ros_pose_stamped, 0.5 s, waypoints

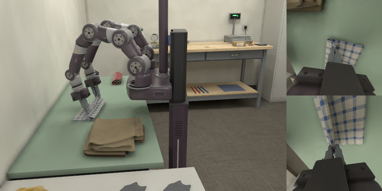R 390 -122 215, -26 0 -96, 96 0 -26, 11. L 387 123 210, -28 0 -96, 96 -1 -28, 3. Base. Camera -99 1461 759, 11 -94 -32, -99 -10 -2
right_pose: {position: {x: 0.3895, y: -0.1223, z: 0.2153}, orientation: {x: -0.702, y: -0.700, z: 0.093, w: 0.095}}
right_gripper: {position: 0.0113}
left_pose: {position: {x: 0.3866, y: 0.1235, z: 0.2102}, orientation: {x: -0.703, y: -0.697, z: 0.099, w: 0.101}}
left_gripper: {position: 0.0027}
base: {forward: 0.0000, left: 0.0000, turn_left: 0.000}

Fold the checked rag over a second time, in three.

right_pose: {position: {x: 0.4085, y: -0.1220, z: 0.1965}, orientation: {x: -0.699, y: -0.699, z: 0.105, w: 0.110}}
right_gripper: {position: 0.0019}
left_pose: {position: {x: 0.4061, y: 0.1238, z: 0.1921}, orientation: {x: -0.701, y: -0.694, z: 0.114, w: 0.114}}
left_gripper: {position: 0.0003}
